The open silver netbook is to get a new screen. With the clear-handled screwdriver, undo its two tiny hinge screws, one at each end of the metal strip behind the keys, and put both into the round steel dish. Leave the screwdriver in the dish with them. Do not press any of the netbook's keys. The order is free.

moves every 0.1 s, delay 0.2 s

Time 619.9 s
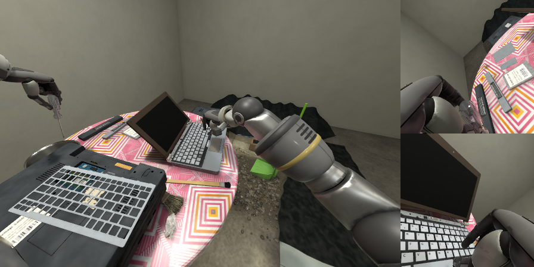C538 R506573354483596524446471579007t513525605i513553606m506537562r492534555l482533550e574560268 L387542343485598508479505402007t514475604i513449605m505462552r491464547l482465543e368528247

L488506497499515510500
L487506495501516508500
L487506494502517504500
L487506494503518502500e499503487
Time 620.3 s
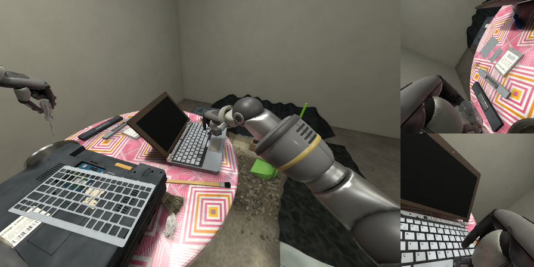C538 R506573354483596524446471579007t513525605i513553606m506537562r492534555l482533550e574560268 L381545342473595514456500410007t514475604i513449605m505462552r491464547l482465543e367529244

L489506495503517502500
L493504497502511501500
hold
hold
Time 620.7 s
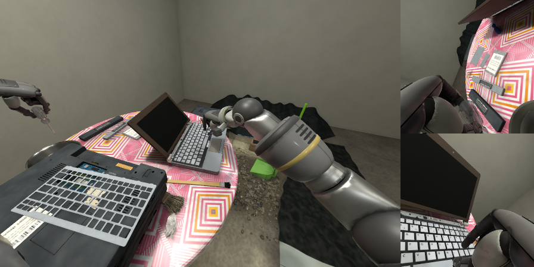C538 R506574354483596524446471579007t513525605i513553606m506537562r492534555l482533550e574561268 L377548340475594524436502423007t514475604i513449605m505462552r491464547l482465543e367531241

hold
L495502497501508501500
L491506495502516502500
L489507494503518502500t500475490
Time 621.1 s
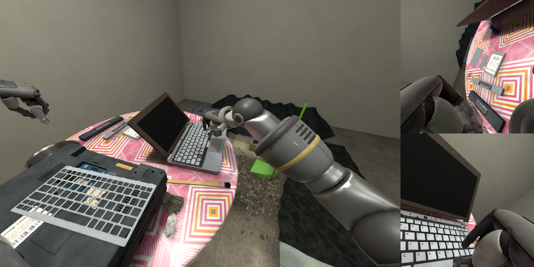C538 R506574354483596524446471579007t513525605i513553606m506537562r492534555l482533550e574561268 L376548340475594526432502427007t514475604i513449605m505462552r491464547l482465543e367532240

L490507494503518503500
L489507494503518503500
L489507493503518502500
L490508493502518502500
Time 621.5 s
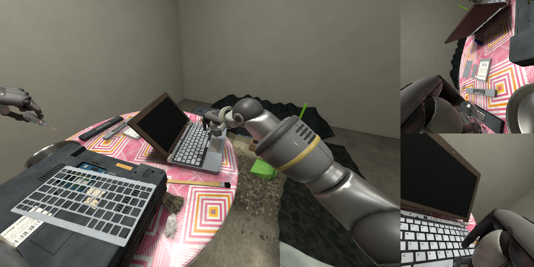C538 R506574354483596524446471579007t513525605i513553606m506537562r492534555l482533550e574561268 L372551338480591536415502448007t512475604i513449605m505462552r491464547l482465543e367535239

L490508494502518502500
L490507494503519502500
L490506495503517502500
L494504497501510502500
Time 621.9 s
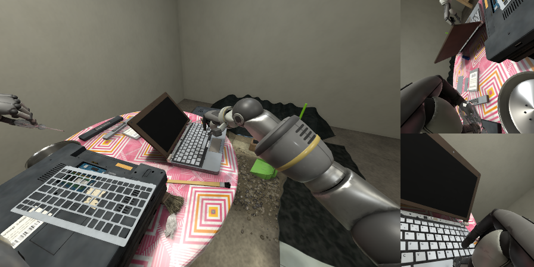C538 R506574354483596524446471579007t513525605i513553606m506537562r492534555l482533550e574561268 L367555335489589544403501474007t511475604i513449605m505462552r491464547l482465543e368538241

hold
hold
L501507497503495501500t504477491i504522490e500502485
L501515494506489502500t504480493i504520492
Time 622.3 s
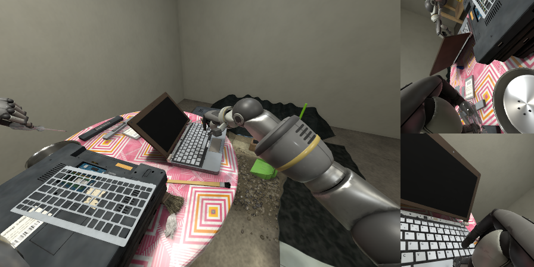C538 R506574354483596524446471579007t513525605i513553606m506537562r492534555l482533550e574561268 L366556334492588546401500483007t511475604i513449605m505462552r491464547l482465543e368538242

L501517492507487502500t503482494i503518493
L502516493508487502500t502483495i503517494
L502517493508487502500t502484495i503516494
L502517494507489502500t502484495i503515494
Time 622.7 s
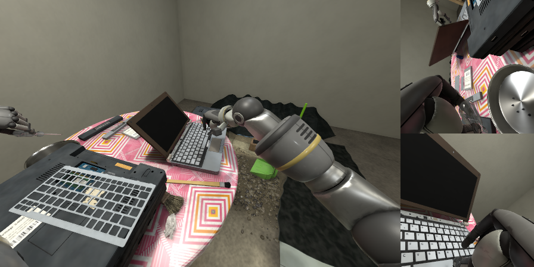C538 R506573354483596524446471579007t513525605i513553606m506537562r492534555l482533550e574560268 L366562331480583552406499466007t513475604i513449605m505462552r491464547l482465543e369542230

L501517496504493501500t502485495
L500517499i502514495
L500513500
L500509500t502486496
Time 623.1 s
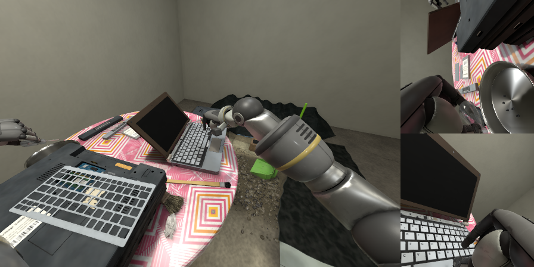C538 R506573354483596524446471579007t513525605i513553606m506537562r492534555l482533550e574560268 L366569330473579555411500455007t513475604i514449605m505462552r491464547l482465543e371546223

L501507498498500499500
L502507497497500499500
L502508497496500498500e499496499
L501509496495500498500e498494501
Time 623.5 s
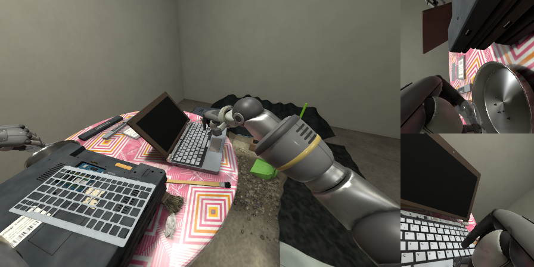C538 R506573354483596524446471579007t513525605i513553606m506537562r492534555l482533550e574560268 L367573329473580553411500455008t513476604i513449606m505462552r491464547l482465543e371547222

L501510497495500498500
L501509498495500497500
L501506499
hold
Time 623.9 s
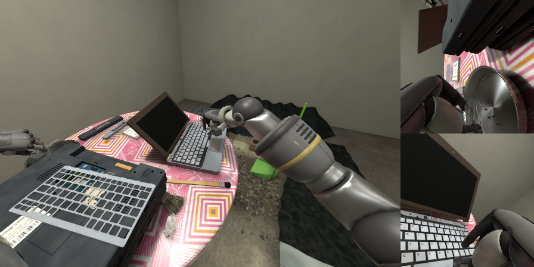C538 R506573354483596524446471579007t513525605i513553606m506537562r492534555l482533550e574560268 L367577328476585547411500455008t513476604i513449606m505462552r491464547l482465543e370545223

hold
hold
L500504500498500499500
L500509499495500498500
L500511500494500498500
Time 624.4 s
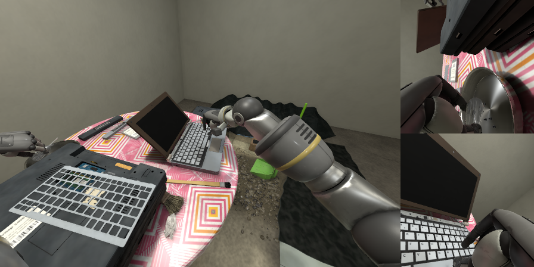C538 R506573354483596524446471579007t513525605i513553606m506537562r492534555l482533550e574560268 L368578327477586546411500455008t513476604i513449606m505462552r491464547l482465543e370545224

L500511500495500498500
L500509500496500498500
L500508501497500498500
L500507501497500498500
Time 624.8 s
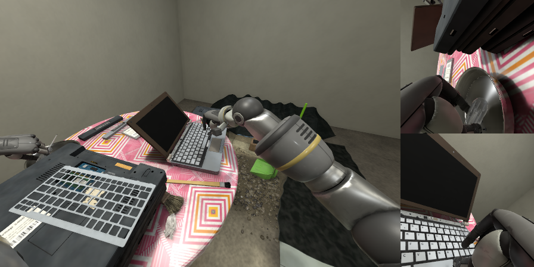C538 R506573354483596524446471579007t513525605i513553606m506537562r492534555l482533550e574560268 L368583327480590539411499455007t513475604i513449606m505462552r491464547l482465543e370544226

L499505501
L499503501
L500502500
L500502500
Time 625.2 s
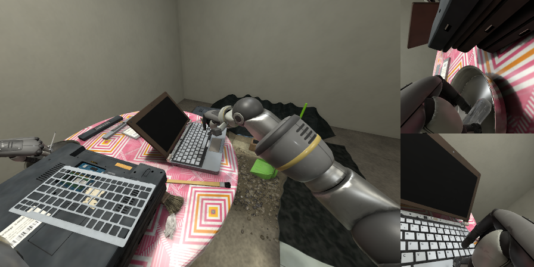C538 R506573354483596524446471579007t513525605i513553606m506537562r492534555l482533550e574560268 L368586327482591536411500455007t513475604i513449605m505462552r491464547l482465543e370545228

L500501500
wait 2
Lt501493498i501507498
Lt500499500i500501500
Lt500501500i500499500
hold
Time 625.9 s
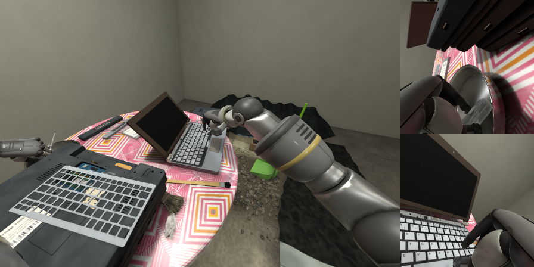C538 R506573354483596524446471579007t513525605i513553606m506537562r492534555l482533550e574560268 L368586327482591537411500455008t513476604i513449606m505462552r491464547l482465543e370545228

Lt500501500i500499500
Li500499500
Lt501505500i500495500
Lt500508500i500491500m500500502r500500503l501502502
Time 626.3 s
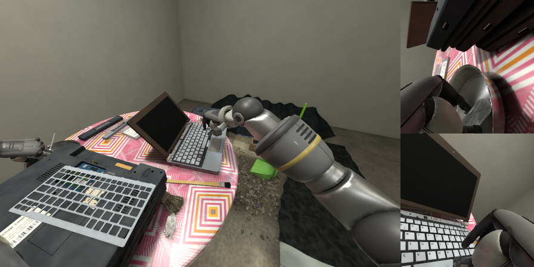C538 R506573354483596524446471579007t513525605i513553606m506537562r492534555l482533550e574560268 L368586327482591536411500455011t513478604i513447606m505462552r491464547l482465543e370545228

Lt500508500i500491500m500501504r500502505l500502504
Lt499504500m500502507r500501503l500501503
Lt500501500m500501505r500502504l500500502
Lt500499500m500500505l501500501
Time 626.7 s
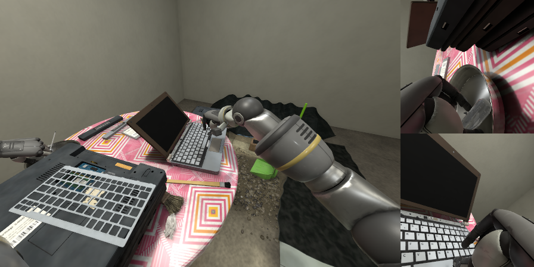C538 R506573354483596524446471579007t513525605i513553606m506537562r492534555l482533550e574560268 L368586327482591536411500455022t513485604i513438606m505462555r491465551l482467546e370545228

Lm500500504r500501503l501500501
Ll500500501
Lr500500502l500500501
Ll500500501
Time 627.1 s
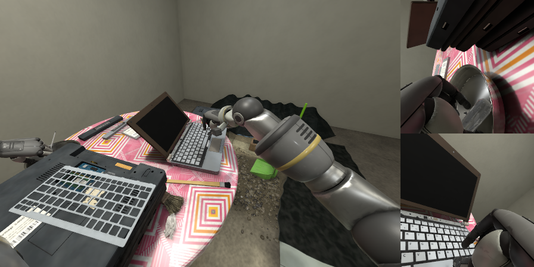C538 R506573354483596524446471579007t513525605i513553606m506537562r492534555l482533550e574560268 L368586327482591536411500455022t513485604i513437606m505463561r491466554l482467547e370545228

Ll500500501
Ll500500501
Ll501500501
L500498500l501500501
L500494500
L500486500l500500501
L500477500
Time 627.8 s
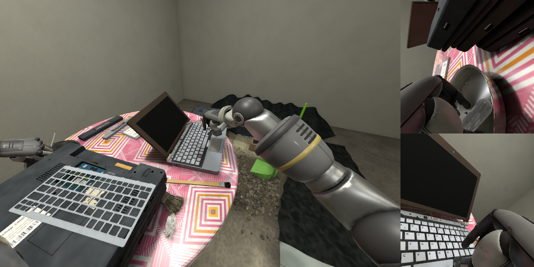C538 R506573354483596524446471579007t513525605i513553606m506537562r492534555l482533550e574560268 L368585327482591536411500455022t513484604i513437606m505463562r492466555l482467549e370544228

L500466500e498488501
L500456500e497485503
L500463500
L500483500
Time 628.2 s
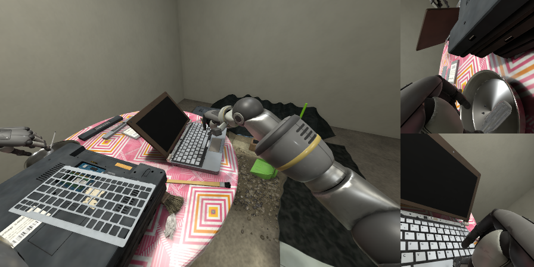C538 R506573354483596524446471579007t513525605i513553606m506537562r492534555l482533550e574560268 L367570327482591536411500455022t513484604i513437606m505463562r492466555l482467550e369540228

L500497501
hold
L500500500
Lt500501500i500499500
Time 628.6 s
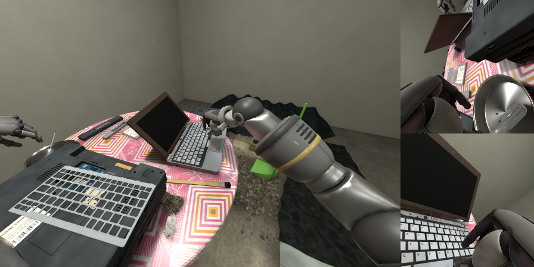C538 R506573354483596524446471579007t513525605i513553606m506537562r492534555l482533550e574560268 L368566327482591536411500455022t513484604i513437606m505463562r492466555l482467550e368539229

Lt499506501i499492501
Lt499515501i499483500
Lt500522499i500478498
Lt501521498i501482497
hold
Li500496499
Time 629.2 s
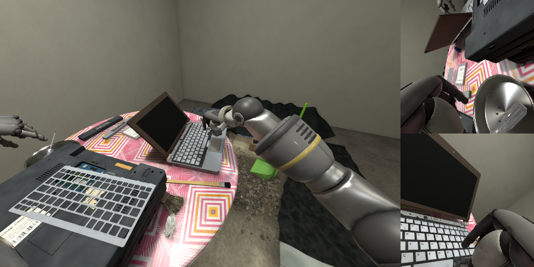C538 R506573354483596524446471579007t513525605i513553606m506537562r492534555l482533550e574560268 L368566327482591536411500455048t512501605i512418605m505463562r492466555l482467550e368539229

hold
hold
hold
L512488505493501497500t500492501i500503501
L524476509486502494500t500489498i500506501
